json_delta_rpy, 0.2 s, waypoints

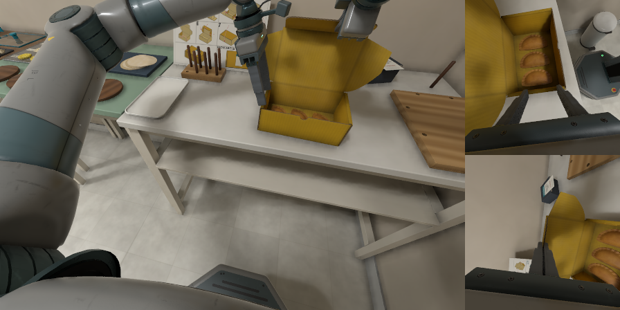R 716 -125 263, 85 -6 -53, -53 4 -85, 2. L 641 37 97, -2 -33 -95, -100 7 0, 75. Base. Camera 128 18 409, 62 14 -77, 23 -97 0

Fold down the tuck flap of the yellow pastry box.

{"right": {"position": {"x": -2.0, "y": -0.9, "z": -17.4}, "rotation": {"roll": -1.6, "pitch": -17.7, "yaw": 0.3}, "grip": 0.00}, "left": {"position": {"x": -0.7, "y": 0.0, "z": -9.6}, "rotation": {"roll": 0.7, "pitch": 0.3, "yaw": -0.1}}, "base": {"forward": 0.1, "left": -0.1, "turn_left": 0.0}}
